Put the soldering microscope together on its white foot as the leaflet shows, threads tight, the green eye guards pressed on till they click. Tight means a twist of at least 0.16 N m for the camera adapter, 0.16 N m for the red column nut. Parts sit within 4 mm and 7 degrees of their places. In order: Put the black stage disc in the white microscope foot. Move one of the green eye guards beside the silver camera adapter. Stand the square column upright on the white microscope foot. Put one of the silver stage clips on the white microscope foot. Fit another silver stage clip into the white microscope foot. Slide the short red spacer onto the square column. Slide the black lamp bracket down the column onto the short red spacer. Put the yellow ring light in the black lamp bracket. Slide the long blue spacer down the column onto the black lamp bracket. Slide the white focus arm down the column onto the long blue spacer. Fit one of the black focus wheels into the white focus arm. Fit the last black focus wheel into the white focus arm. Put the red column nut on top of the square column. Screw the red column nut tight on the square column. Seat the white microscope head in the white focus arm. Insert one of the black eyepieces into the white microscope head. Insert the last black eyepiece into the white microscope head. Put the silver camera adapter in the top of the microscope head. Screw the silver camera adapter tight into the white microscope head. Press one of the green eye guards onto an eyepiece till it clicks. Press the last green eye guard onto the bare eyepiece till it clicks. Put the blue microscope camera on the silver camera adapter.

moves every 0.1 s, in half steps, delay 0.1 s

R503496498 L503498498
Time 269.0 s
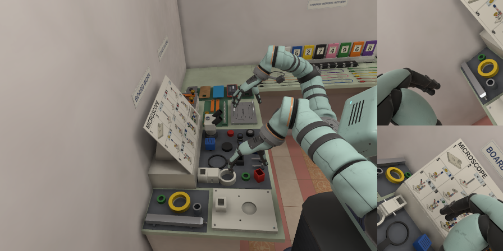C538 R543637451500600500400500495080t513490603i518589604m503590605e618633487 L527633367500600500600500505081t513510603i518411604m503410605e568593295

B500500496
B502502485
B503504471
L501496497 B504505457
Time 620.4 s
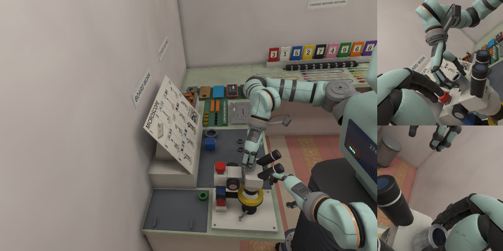C538 R533649384496600501429498430028t512518604i518558606m504559605e556626471 L545640347478588542540547421054t512494605i517427605m503427605e603640256

R501498502497604502500
R503496501497604502500
R503496501497604502500e510402422
R501496502497604502500t503506499
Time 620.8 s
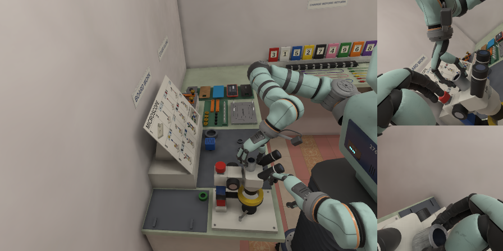C538 R533649384496600501400496501028t512518604i518558606m504559605e557605458 L545640347478588542540547421054t512494605i517427605m503427605e603640256

R502496503497598502500
R502496503497562502500
R504496502498522501500
hold
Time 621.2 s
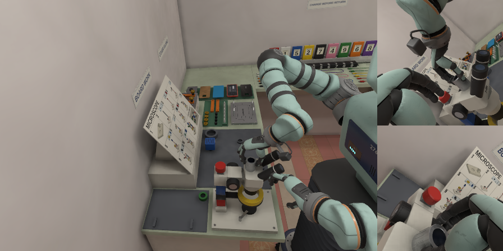C538 R532649384495600501412496546028t513518604i518558606m504559605e562592446 L545640346478588542540547421054t512494605i517427605m503427605e602640256

hold
hold
hold
R503496501500496500500t500503500i500497500m500499500
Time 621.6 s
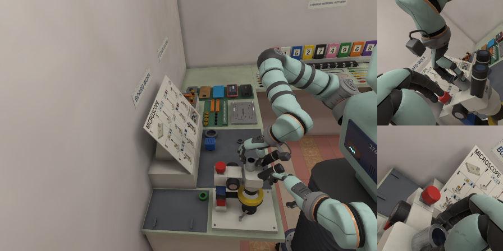C538 R532649384495600501411496546028t514518604i518558606m504559605e562592446 L545640347478588542540547421054t512494605i517427605m503427605e603640256

R503496501500486500500t500499500i500499500m500499500
R504498502502456499500i500501500m500501500e480546540
R505498501503426498500t500498500i500502500m500502500
R504498502504412500500t500498500i500502500m500503500
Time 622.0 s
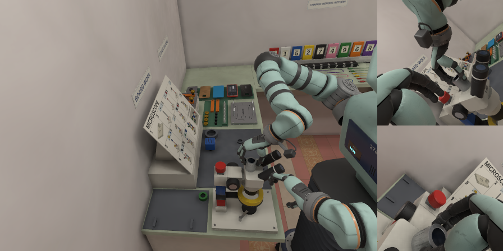C538 R533649384496600501401496516031t514517604i518561606m504561606e558601455 L545640346478588542540547421054t512494605i517427605m503427605e603640256

R502498503503408501500t500497500i500502500m500503500e480606572
R503498505502408499500t500496500i500507499m500505500
R502498503503414498500t499498500i500505499
R501498502503446501500m500502499
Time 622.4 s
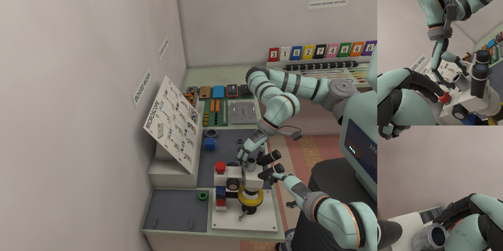C538 R533649384496600501410497457038t514514604i518564606m504565606e556617466 L545640347478588542540547421054t512494605i517427605m503427605e603640256

hold
hold
Ri499500500
hold
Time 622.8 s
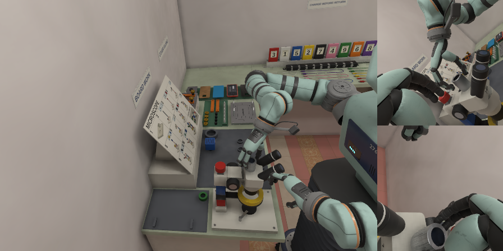C538 R533649384496600501417497444040t513513604i518566605m504566605e556623470 L545640347478588542540547421054t512494605i517427605m503427605e603640256

hold
R504498502500504500500t500505500i500495500m500496501
R504498502499506498500
Rt500505500i500495500m500496500
R503496501498502501500t500504500i500495500m500494500
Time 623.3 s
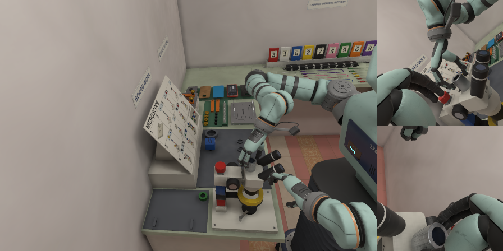C538 R533649384496600501416497446033t513517605i518562605m504562606e556622469 L545640347478588542540547421054t512494605i517427605m503427605e603640256

Rt500504500i500495500m500494500
Rt499500500i500499500m500499500
Rt500504499i500497499
R504498502500506500500t500506499m500500499
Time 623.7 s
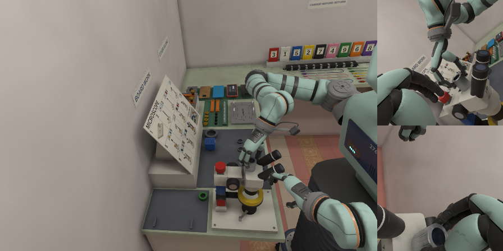C538 R533649384496600500416497446030t513518605i518560606m504560606e556622469 L545640347478588542540547421054t512494605i517427605m503427605e603640256

R504498502500538500500t501507499i500496499m500497499
R501498502498570501500
R500496500497586502500i500495499
R501496502496588500500
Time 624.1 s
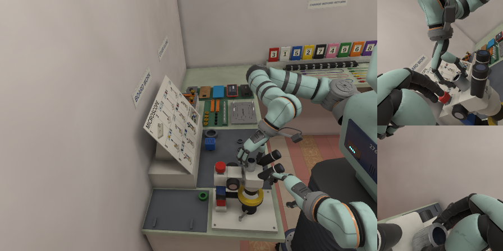C538 R533649384496600501401496488028t513519605i518560605m503560605e557609461 L545640347478588542540547421054t512494605i517427605m503427605e603640256

R501496502496588500500e516422421
R501496502497584502500
R501496502498552501500
R502496503498518501500
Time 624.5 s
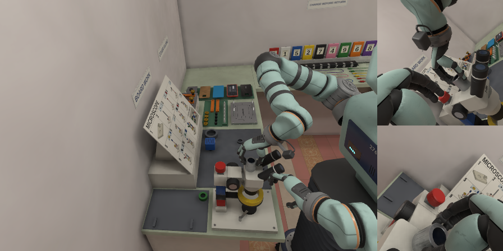C538 R532649384496600501409496542028t512519605i519559605m503560605e561594448 L545640346478588542540547421054t512494605i517427605m503427605e602640256

hold
R503496505500500500500
R504496502
Rt503506499i499497500
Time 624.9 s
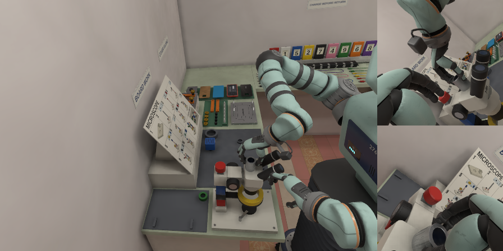C538 R532649384496600501410496543028t512519605i519559605m503560605e561594447 L545640347478588542540547421054t512494605i517427605m503427605e602640256

Rt502505499m500498499
R504496502500496500500t501501500i500499500m500499500
R504496502500494500500t500499500i500500499m500501500
R504498502500496500500t500498500i500501499m500501500
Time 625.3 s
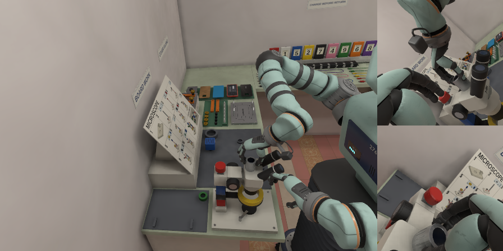C538 R533649384496600501409496541029t512518605i519560605m503561606e561594448 L545640347478588542540547421054t512494605i517427605m503427605e603640256

R503498501500492500500t500498500i500502500m500502500
R503498501500462500500t500497500i500502500m500503500
R504498502502428499500t500495500i500505500m500505500e474576566
R503498505504414500500t500496500i499504500
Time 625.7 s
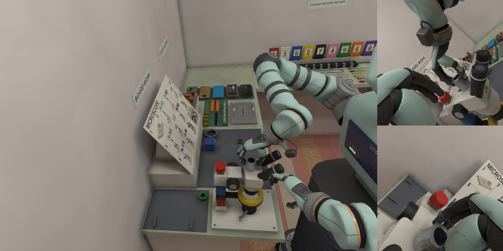C538 R533649383496600501401496513036t512515605i519563605m503564606e558602455 L545640346478588542540547421054t512494605i517427605m503427605e603640256

R501498506503412501500m500502499
R502498503502410499500t501499500e491602559
R503498501504410500500
R504498502503410501500
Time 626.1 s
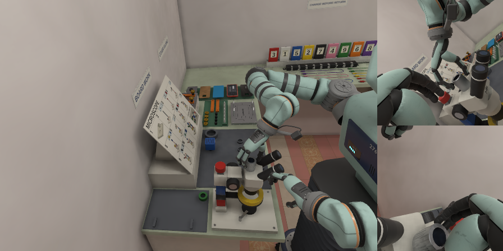C538 R533649384496600501415497448040t513513605i518565605m503566605e556622468 L545640347478588542540547421054t512494605i517427605m503427605e603640256

R504498502502416499500
R501498502502448499500
R501498502
hold
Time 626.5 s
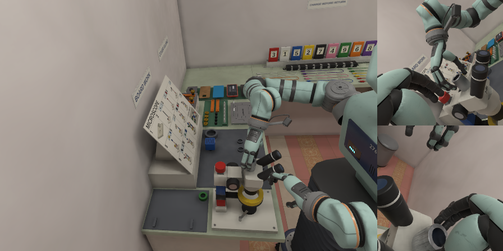C538 R533649384496600501442498419040t513513605i518565605m503566605e556631472 L545640347478588542540547421054t512494605i517427605m503427605e603640256

hold
hold
R502496503499504503500t500503500i500497500m500498500
R500496504499506503500t500506500i500495500m500492500
